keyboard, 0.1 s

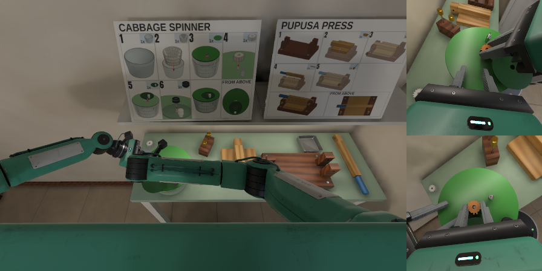R -157 688 341, 19 86 48, 91 3 -41, 29. L -222 698 367, 75 66 2, 2 0 -100, 40. Base. Head 0 54. Camera 1703, 0 81 58, 100 0 0

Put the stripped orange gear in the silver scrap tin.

R> d6 r8 w1 x29
